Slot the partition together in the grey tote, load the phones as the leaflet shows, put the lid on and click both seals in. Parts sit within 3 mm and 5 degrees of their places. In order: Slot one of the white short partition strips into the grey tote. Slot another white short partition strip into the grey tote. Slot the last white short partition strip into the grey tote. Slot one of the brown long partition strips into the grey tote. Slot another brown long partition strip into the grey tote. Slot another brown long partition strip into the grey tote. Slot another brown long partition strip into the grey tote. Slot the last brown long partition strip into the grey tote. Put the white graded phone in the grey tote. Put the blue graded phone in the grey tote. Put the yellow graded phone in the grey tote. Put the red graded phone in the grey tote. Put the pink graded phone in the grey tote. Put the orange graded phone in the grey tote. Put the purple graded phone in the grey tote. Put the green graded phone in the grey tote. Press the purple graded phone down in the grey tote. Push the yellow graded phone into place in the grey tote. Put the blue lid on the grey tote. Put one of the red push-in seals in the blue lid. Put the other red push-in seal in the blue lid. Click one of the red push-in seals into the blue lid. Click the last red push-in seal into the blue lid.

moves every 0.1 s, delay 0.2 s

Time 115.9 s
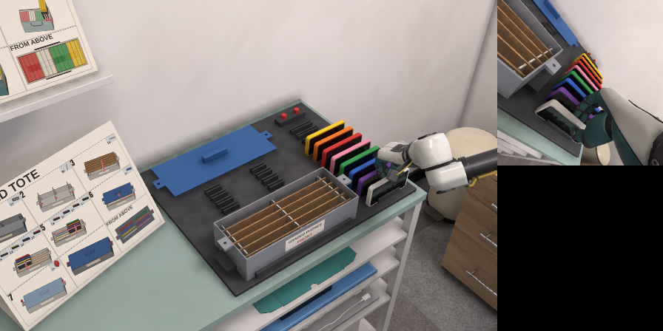C542 R587759526513598518442493581016t515531625i523562625m506562625r490540566l479540559e672689484

Rt500506500i500496500m500495500
R500500499
Rt500506499i500496500m500495500
Rt500501499i500495500m500501500
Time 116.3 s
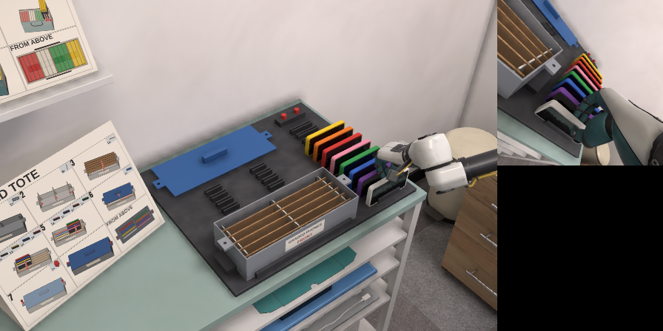C542 R587759527513598518442493581015t515532625i523562625m506561625r490540566l479540559e672689484

Rt501511497i500496499m500496498
Rt503528489i498489496m500488494r500500497l500500498
Rt506542478i496482491m499481490
Rt506544474i496479489m499479488r500500497l501500497
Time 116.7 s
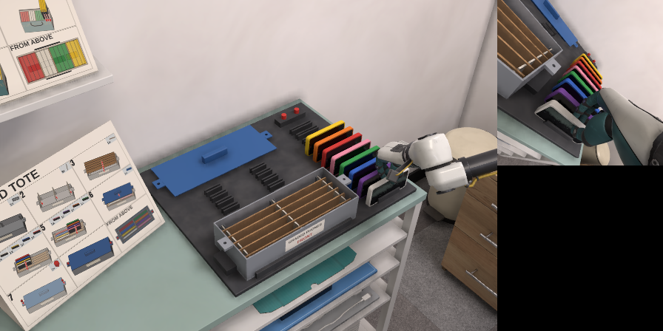C542 R587759527513598518442492581010t515534625i524558626m506559625r490540566l479540559e672689484

Ri497478489m498479488r500500497
Rr500500497l501501498
Rt507542475m499478488r500500497l500500498
Rr500500497l500500498
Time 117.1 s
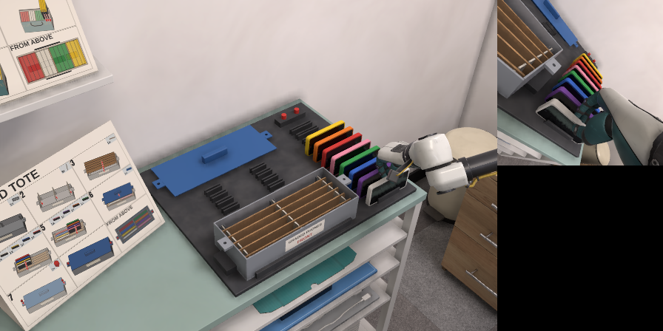C542 R587759526513598518442493581007t514537624i521558625m505559625r490540562l479540556e672689484

hold
Rr500501497l500501498
hold
Rl501498501
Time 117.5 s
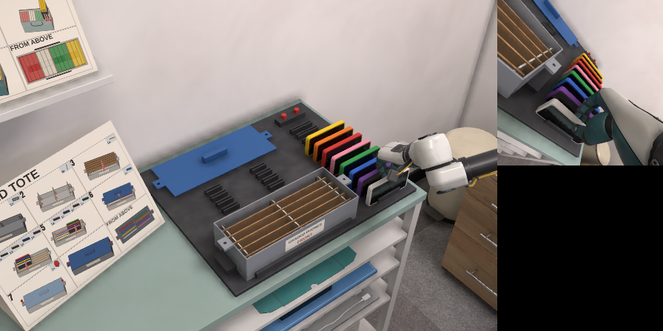C542 R587759526513598518442493581007t515537624i521558625m507558625r490540559l479540553e672689484

hold
hold
hold
hold
Rl501500500
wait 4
R498487498
R496475497501500498500
R490462493503500496500
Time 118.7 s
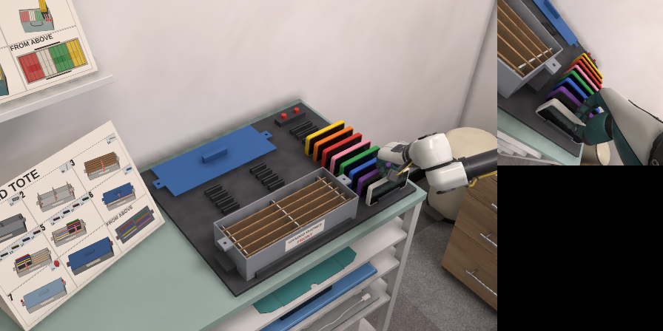C542 R588759526513598518442493581007t515537624i521558625m507558625r490541557l480538554e672689484

R485457489505500493500
R482454486505500492500
R481456486505500492500
R478466484504500494500
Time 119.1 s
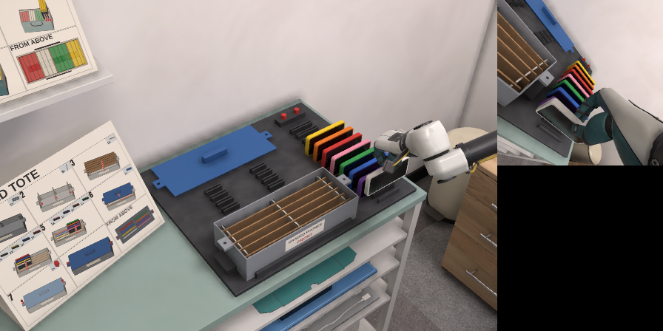C542 R584745524519596522442493581007t515537624i521558625m507558625r490541557l480538554e669678490

R473477482
R467486478
R459492474500500500500
R451498469499500502500
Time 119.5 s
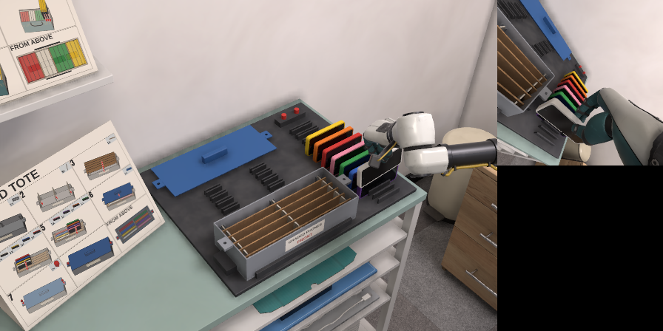C542 R574733518525594525441493581007t515537624i521558625m507558625r490541557l480538554e656701478

R446500466499500503500
R446500466499500503500
R447500467499499503500
R448500467498499503500
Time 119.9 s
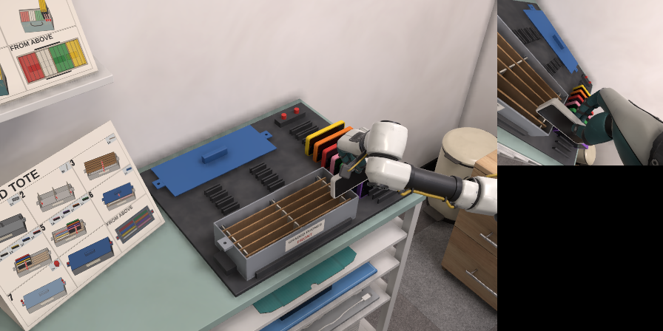C542 R557733507522594524442494581007t515537624i521558625m507558625r490541557l480538554e637715461

R449500467498500503500
R449500467498500504500
R449500467498500504500
R449500467498500504500
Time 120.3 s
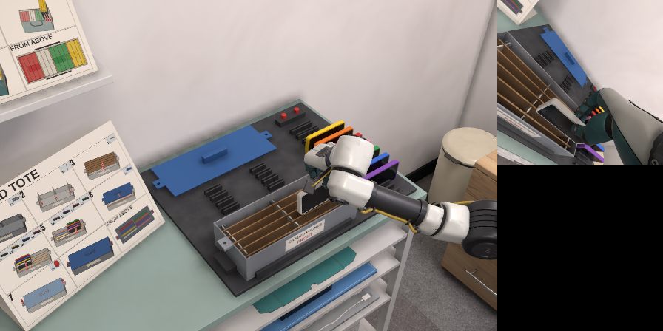C542 R536734495519596521441494581007t515537624i521558625m507558625r490541557l480538554e615717443

R449499467498500504500
R454501470
R467506478499500503500
R480510486
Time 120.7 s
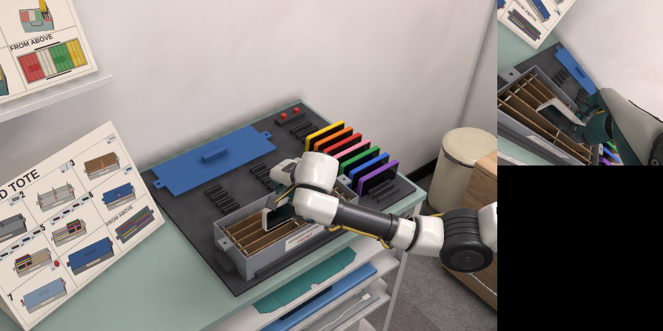C542 R516735482515597519442493581007t515537624i521558625m507558625r490541557l480538554e599711431

R492507493
hold
hold
hold
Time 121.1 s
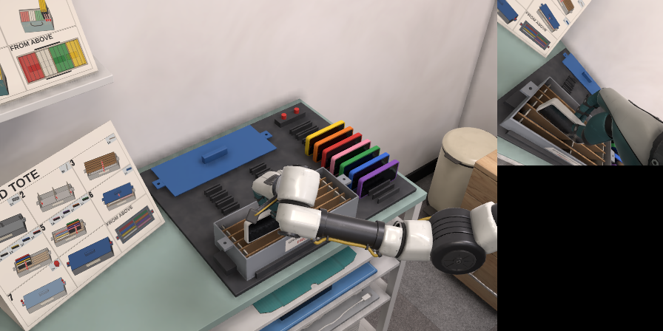C542 R508738477513597518442493581007t515537624i521558625m507558625r490541557l480538554e592706426

hold
hold
R502498498
hold
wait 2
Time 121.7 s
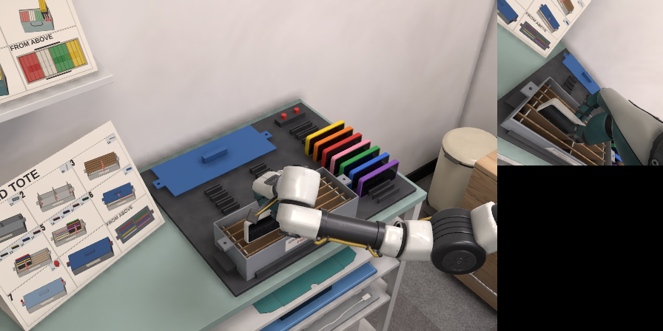C542 R508738477513598518442493581007t515537624i521558625m507558625r490541557l480538554e593706426

R501498498500498500500
R502501497500496500500
R502508497
R502516498500498500500
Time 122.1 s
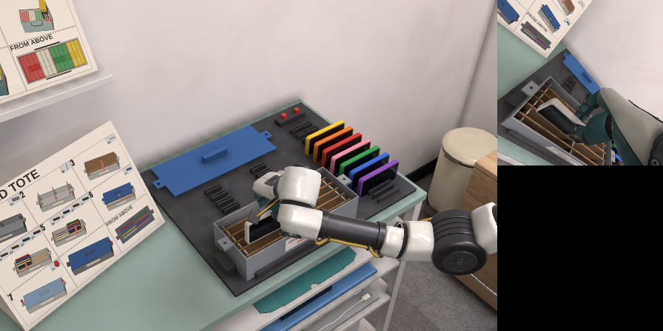C542 R509739477513598518441493580007t515537624i521558625m507558625r490541557l480538554e593706426

R501523499
R501525499
R501523499
R501521499
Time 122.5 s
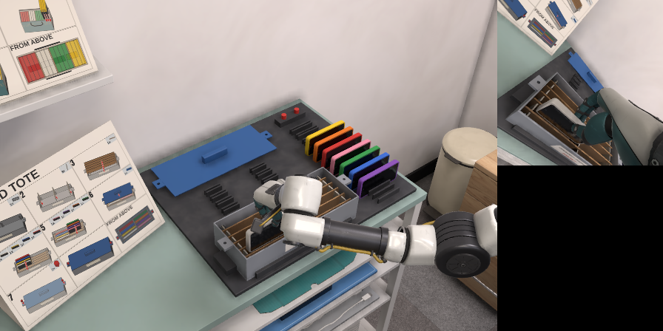C542 R509746476513598518439494579007t515537624i521558625m507558625r490541557l480538554e595708426

R501517498
R501513498
hold
R501501499
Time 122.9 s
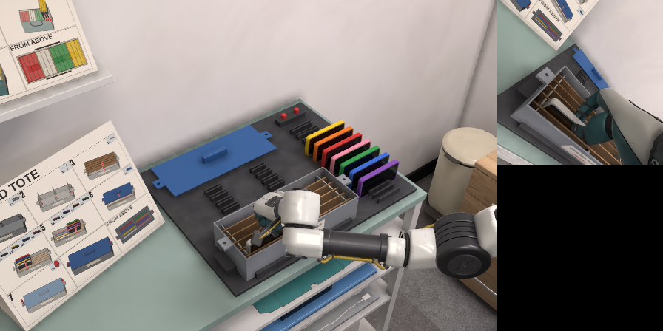C542 R509754476513598518439493579007t515537624i521558625m507558625r490541557l480538554e595709426

hold
hold
R501497499
hold
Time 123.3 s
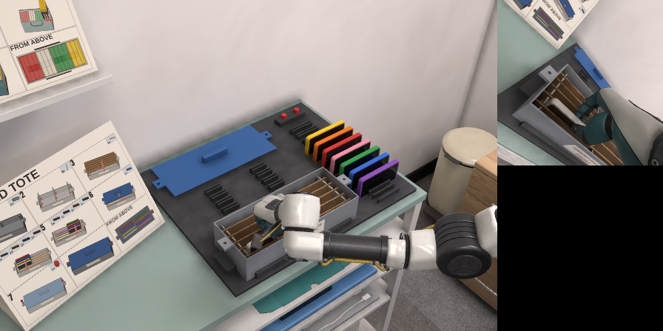C542 R509756476513598518439493579007t515537624i521558625m507558625r490541557l480538554e595709426

R501496499
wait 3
R501498500t504533484i499483493m498483492l500500501
Rt501512496i499494498m499494498l500500501
Rt500499500i499501500m499501500l501500500
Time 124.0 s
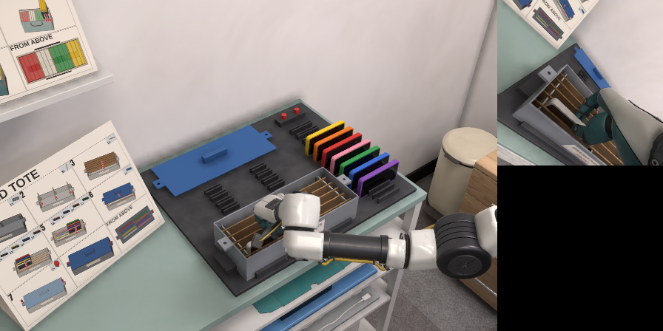C542 R509756476513598518439493579007t515537624i521558625m507558625r490541557l480538554e595709426

Rt500497500i499503500m499503500l501500500
Rt500496500i500505500m500505500
Ri500504500
Rt500496500i500502500m500501500r500500501
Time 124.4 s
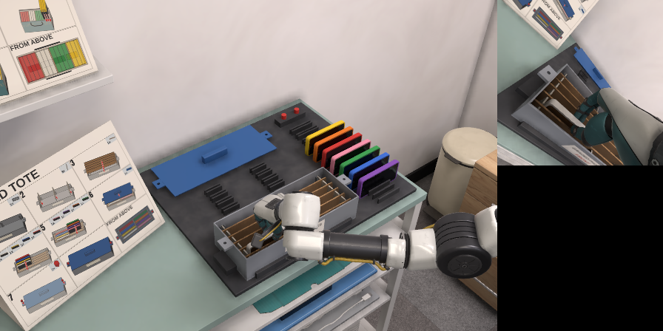C542 R509756477513598518439493579012t516534625i521561625m508561625r490541557l479538554e595709426

Rt500498500i501499500m499500500r500498503l500500502
Ri501499500r500499506
Ri502499500l500501504
hold
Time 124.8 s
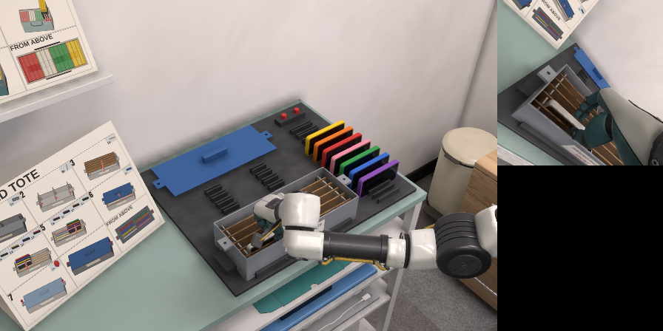C542 R509756477513598518439493579018t515530625i522563625m507563626r491540559l479538555e595709426

Rt500501500i501500500r500500502l500501503
R501496499r500500502
R502485500l500500501
R506474503
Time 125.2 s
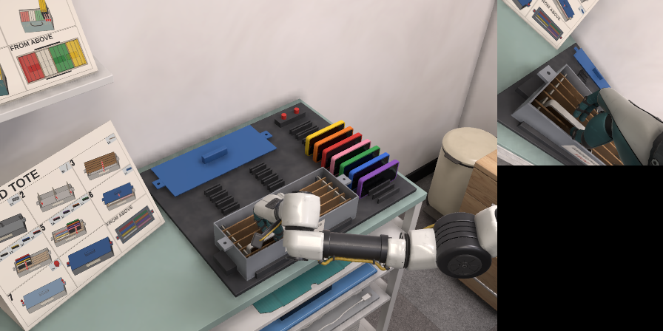C542 R509756477513598518439493579018t515530625i524563625m507563626r491540564l479539559e595709426

R518473515r499501501
R531481528
R541490538499501501500
R543495540
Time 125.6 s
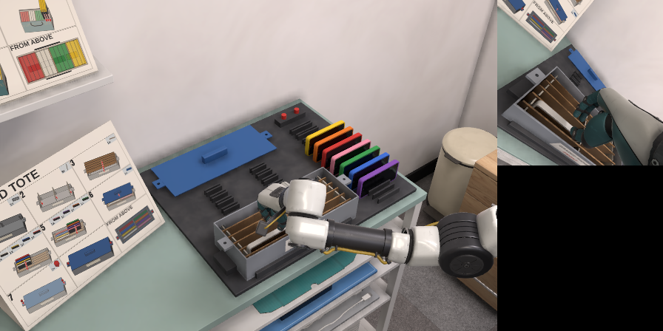C542 R513748480512598518439493579017t516531625i524563625m507563626r490540565l479539560e597710427

R544498541
R543499541
R543499540499501501500
R544498540
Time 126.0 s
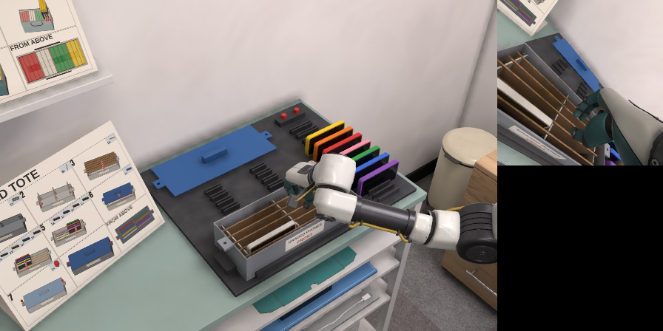C542 R529747496511598517439493579017t516531625i524563625m507563626r490540566l479539560e611716440

R544498540
R544498541500501501500
R544499541
R543499540499501501500
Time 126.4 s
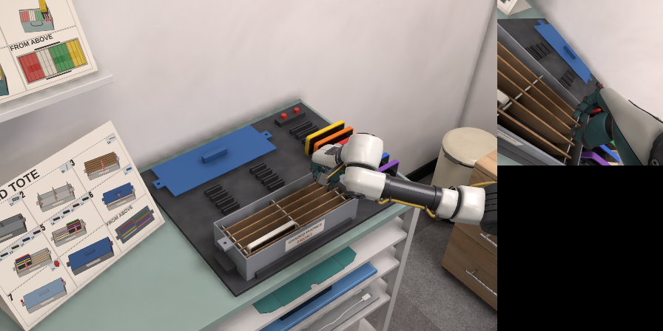C542 R546747512510598516440493580017t515531625i524563625m507563626r490540566l479539560e628716456

R543499540
R542500539499501501500
R540504535
R536508529
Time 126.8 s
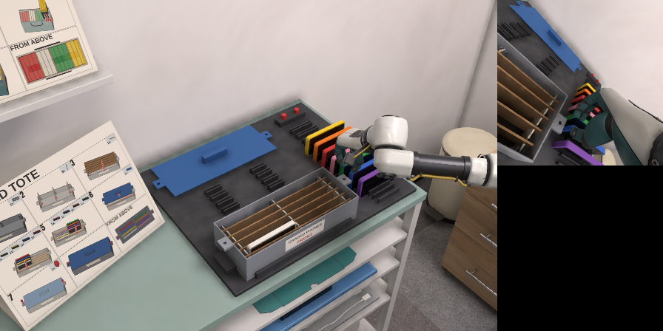C542 R562748528510598515441493580017t515531625i524563625m507563626r490540566l479539560e647707473

R529510522
R521509516
R512505509
R505501503
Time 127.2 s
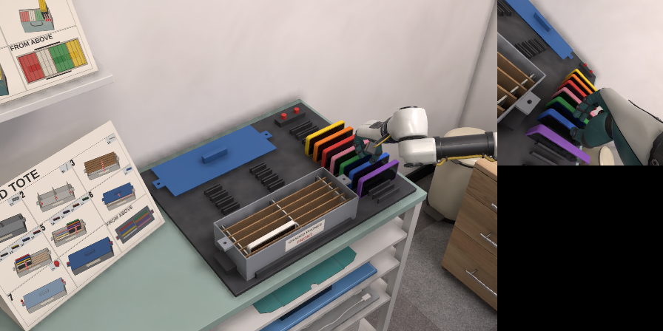C542 R575751539509599514442493581017t515531625i524563625m507563626r490540566l479539560e660693484

hold
hold
hold
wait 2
R499499499
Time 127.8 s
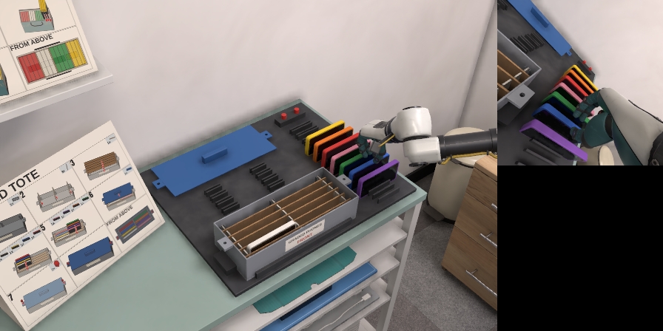C542 R577753541509599514442493581017t515531625i524563625m507563626r490540566l479539560e662690486

R499500499
hold
hold
hold
R500505499
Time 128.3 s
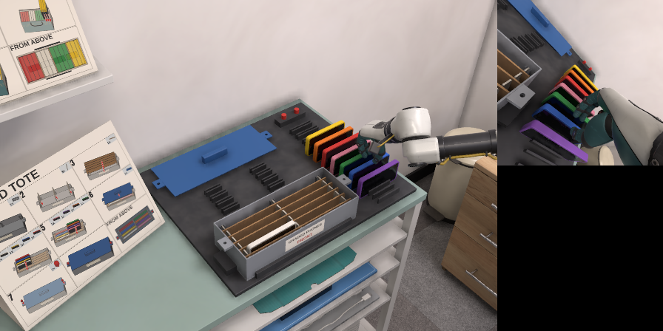C542 R577753541509599515442493581017t515531625i524563625m507563626r490540566l479539560e662691485

R501511499
R501515499
R500512499
R499507499
R499502499
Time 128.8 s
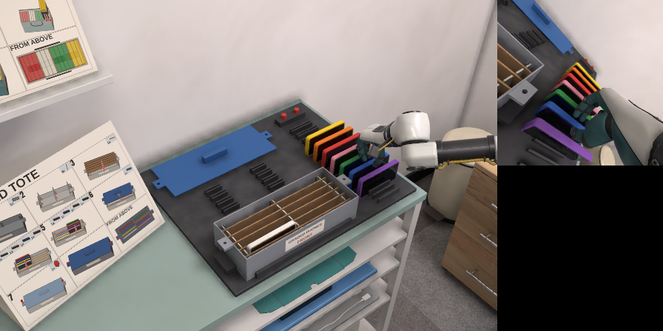C542 R577757541509599514442494581017t515531625i524563625m507563626r490540566l479539560e661695483

hold
Rm500501500
hold
Rt500506500i500495500m500496500
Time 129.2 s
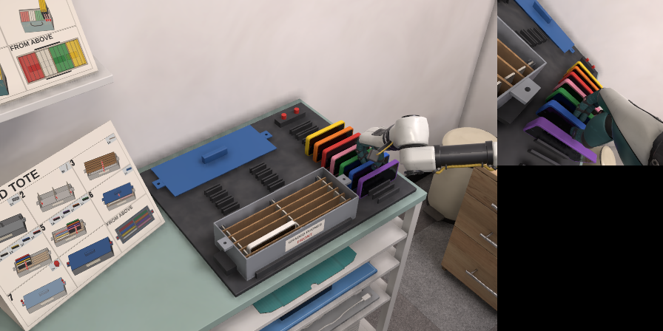C542 R577759541509598515442493581017t515531625i524563625m506562625r490540566l479539560e660697481

hold
Rt499506500i500495500m500496501
Rt500502499i500499500m500501500
Rt502519493i498492497m499493497r500500499l500500499
R501501499t504534483i497484493m499485492r500500497l500500497
Rt506543474i496478489m499479488l501500497
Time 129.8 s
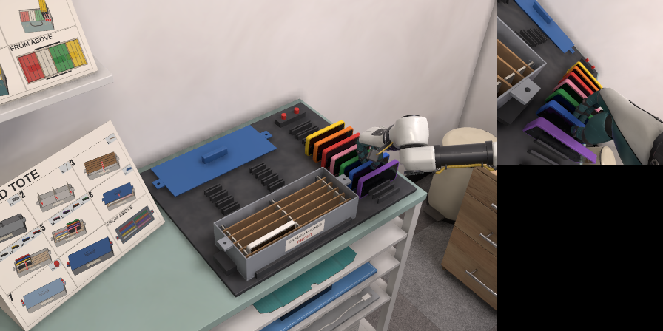C542 R577758541509598515442493581011t515534625i524559626m506559626r490540566l479539560e660697481

Rt506542475i496478489r500500497
Rt506541476i496477489r500500497l501501498
Rl501501498
Rr500500497l500500498
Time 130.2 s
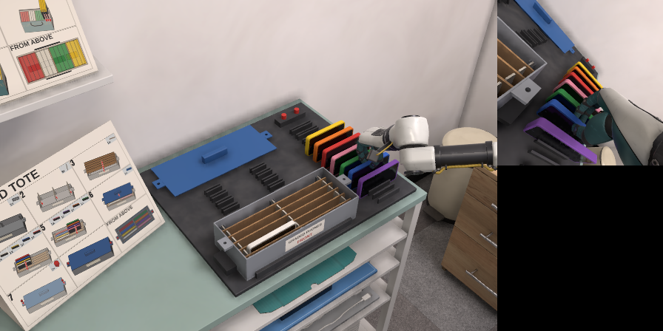C542 R577759541509598515441493581007t515537624i523559625m505559625r490540563l479539557e660697481

Rr500501497l500500498
hold
Rr500501497l500501498
hold
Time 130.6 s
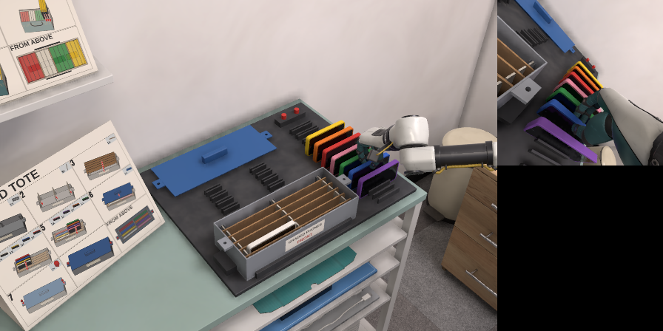C542 R577759541509599515441493581007t515537624i524559625m505559624r490541559l479540554e660697481

Rr500501498l502498501
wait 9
R500487499
R499474498501500498500
R496458497504500496500
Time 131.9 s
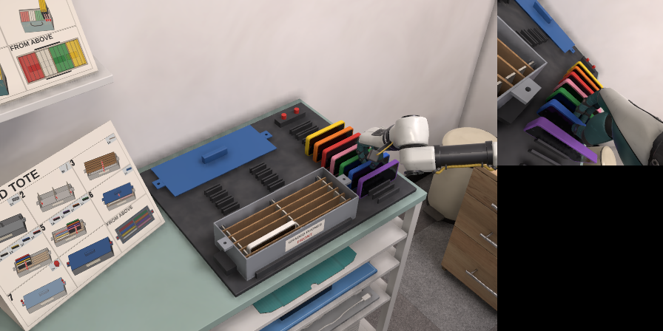C542 R577759541509599515441493581007t515537624i524559625m505559624r490542557l480538554e660697481

R493453493505500493500
R490448491506500492500
R486452489506500492500
R475465481504500494500
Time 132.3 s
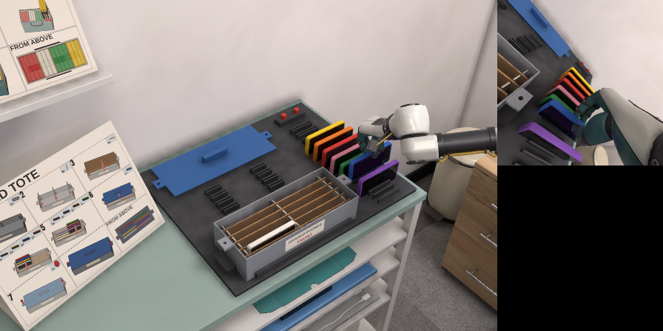C542 R576747540513597518441493581007t515537624i524559625m505558624r490542557l480538554e661689487

R462481471
R452493464499500501500
R448498462498500502500
R448499462498500503500
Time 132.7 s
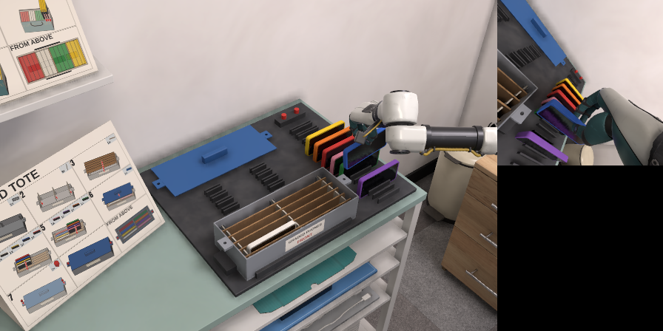C542 R568733534521595523441493580007t515537624i524559625m505558624r490542557l480538554e650697482

R448500461498500503500
R449499461499500503500
R450500462499500503500
R449499462498500503500
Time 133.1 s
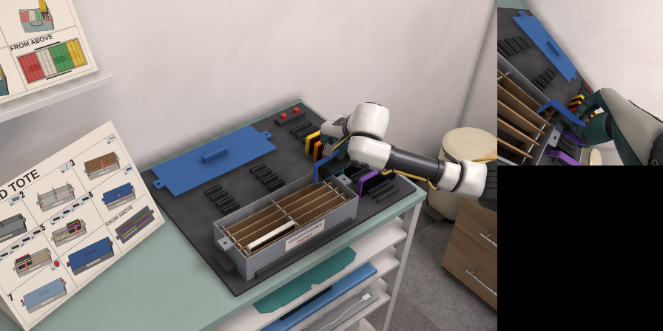C542 R547733520517596520441494581007t515537624i524559625m505558624r490542557l480538554e626711464

R450500462498500503500
R450499462498500504500
R450500462498500504500
R451499463
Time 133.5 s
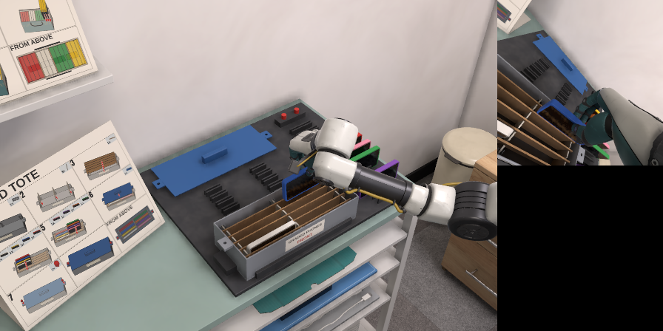C542 R528734505514597518441494581007t515537624i524559625m505558624r490542557l480538554e607710448

R453500463498500503500
R464505471
R477509481499500502500
R491508491
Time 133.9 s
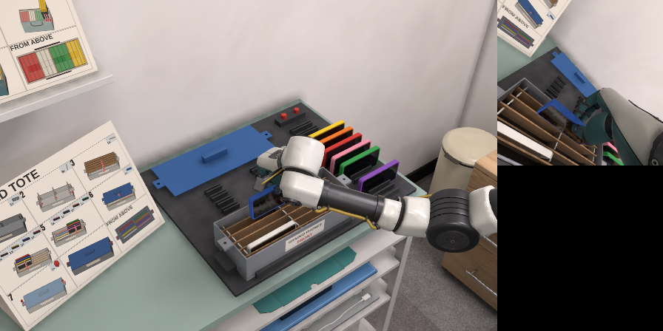C542 R508735491511598515442494581007t515537624i524559625m505558624r490542557l480538554e592703436

R498502497
hold
R501498499500500501500
hold
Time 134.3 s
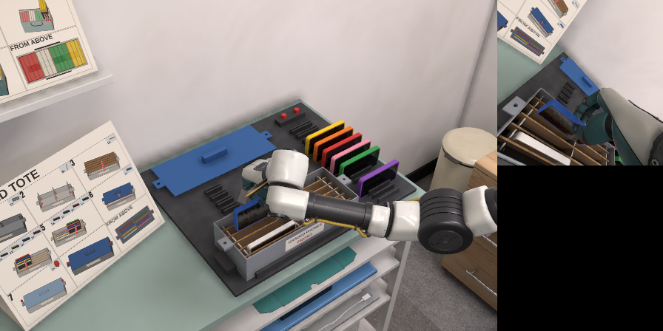C542 R502738486509598515442494581007t515537624i524559625m505558624r490542557l480538554e587699433

hold
R501499498500498501500
R502503498500497501500
R502511499500497501500
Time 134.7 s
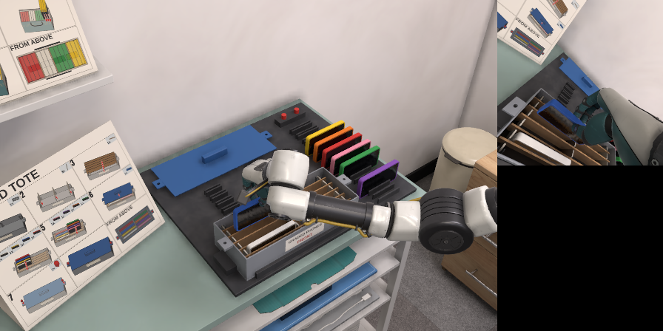C542 R502738486509599514442493581007t515537624i524559625m505558624r490542557l480538554e588699433

R501518499
R501523499
R501524498
R501523498
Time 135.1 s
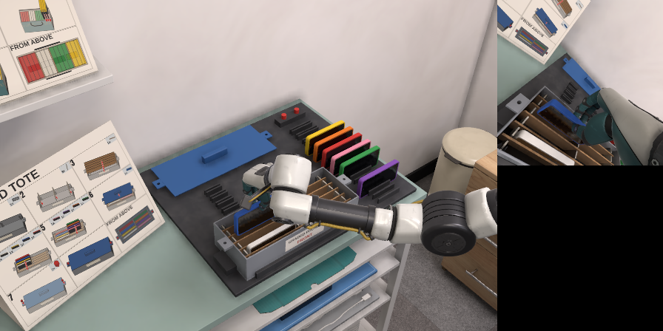C542 R502743486507599514439493579007t515537624i524559625m505558624r490542557l480538554e589701433

R501520498
R501516499
R501512499
R501506499
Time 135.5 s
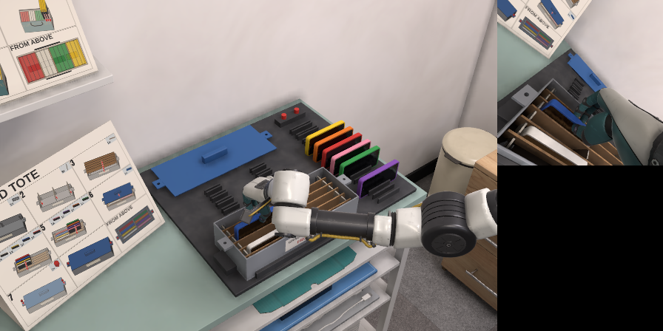C542 R502752486507599514439493579007t515537624i524559625m505558624r490542557l480538554e589701432

hold
hold
hold
hold
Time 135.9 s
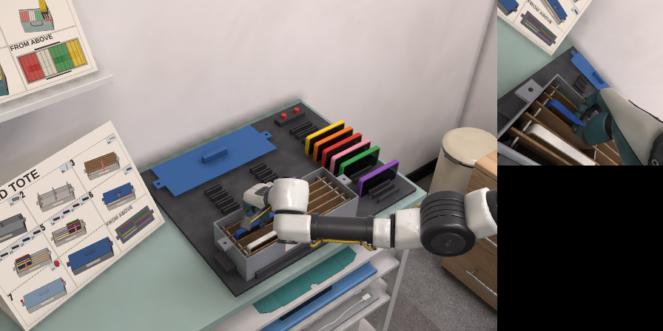C542 R502756486507599515439493579007t515537624i524559625m505558624r490542557l480538554e589701432

hold
R502496499
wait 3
R501498499t504532484i497482493m500485492l500500501
Rt501512496i499494498m500495498l500500501
Rt500499500i500501500m500501500l501500500
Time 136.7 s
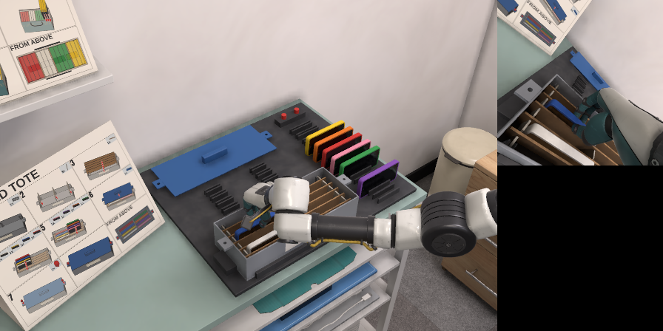C542 R502756486507599515439493579007t515537624i524559625m505558624r490542557l480538554e589701432

Rt500497500i500503500m501503500l501500500
Rt500497500i500504500m500504500
hold
Rt500497500i500501500m501500500r500500501
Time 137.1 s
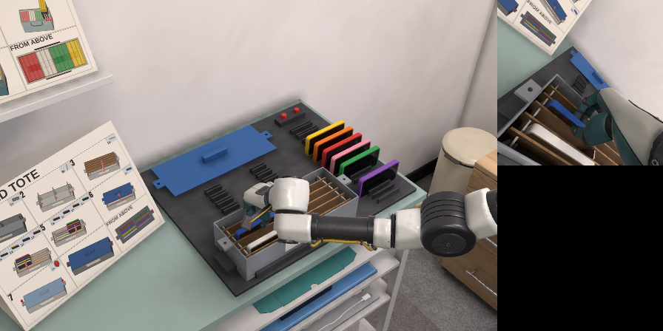C542 R502756486507599515439493579011t515534624i524561626m504560625r490542557l480538554e589701432

Rm501499500r500498503l500500503
Rm501500500r500499506
Rm501501501r500499504
Rl500500502
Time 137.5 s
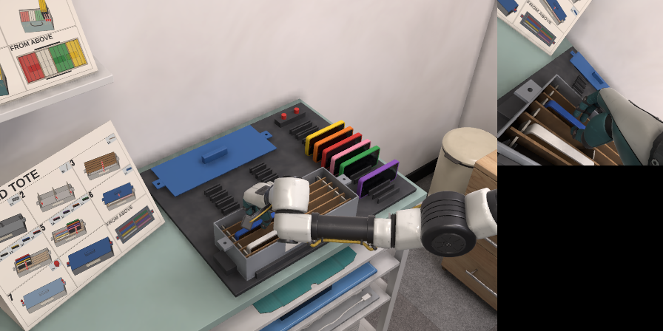C542 R502756486507599515439493579016t515531624i524563626m505562625r490541558l479538555e589701432

Rr500500502
R502496499
R502485500r500500502l500501501
R504473503500500501500r500500502
R513469516499501502500l500501501
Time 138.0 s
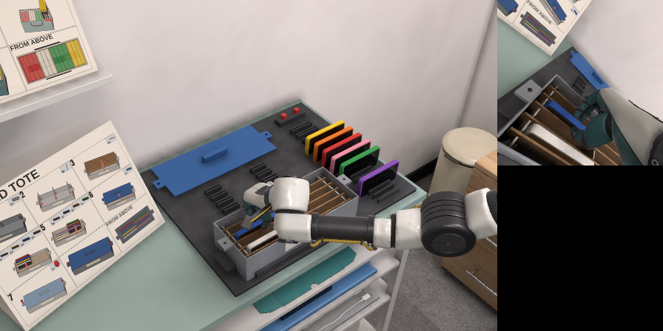C542 R502756486507599515439493579017t515531624i524563626m506563626r490540563l479538558e589701432

R524476531498503504500r500500502
R532485544497504505500
R535492549496504506500
R536495551496504506500
